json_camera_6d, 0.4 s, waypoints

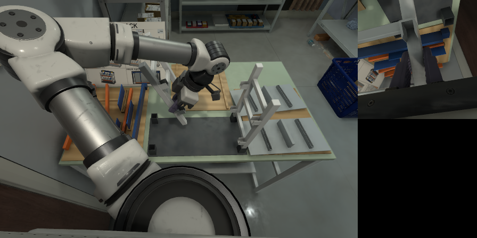R -22 -45 589, -50 49 71, 1 82 -57, 20. Base. Head 2 56. Camera 1453, 0 -56 -83
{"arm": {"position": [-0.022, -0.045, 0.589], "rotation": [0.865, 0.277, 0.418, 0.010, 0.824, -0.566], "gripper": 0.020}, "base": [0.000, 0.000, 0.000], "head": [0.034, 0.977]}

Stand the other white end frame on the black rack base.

{"arm": {"position": [-0.103, 0.039, 0.547], "rotation": [0.598, 0.443, 0.668, 0.014, 0.827, -0.562], "gripper": 0.000}, "base": [0.000, 0.000, 0.000], "head": [0.034, 0.977]}
